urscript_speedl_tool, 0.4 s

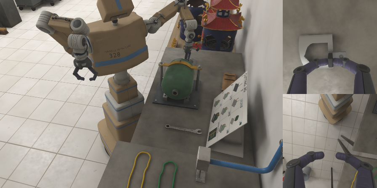R -332 732 974, -2 100 3, 99 2 -12, 26, tips 0 -21 130, 0 21 131. L 313 1024 1562, 0 100 0, -46 0 -89, 7, tips 0 13 129, 0 -10 130. Base. Camera 1066, -4 65 76, 100 6 0

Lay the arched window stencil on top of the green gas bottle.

speedl(in_tool([0.000, 0.000, 0.000, 0.00, 0.00, 0.00]), a=5) # right
rq_move(203) # right
set_thumb([0.000, 0.000, 0.000]) # right
set_index([0.000, 0.000, 0.000]) # right
speedl(in_tool([0.001, 0.000, -0.081, 0.00, 0.00, 0.00]), a=5) # left
rq_move(255) # left
set_thumb([0.000, -0.003, 0.000]) # left
set_index([0.000, 0.002, -0.001]) # left
set_base([0.000, 0.000, 0.000])
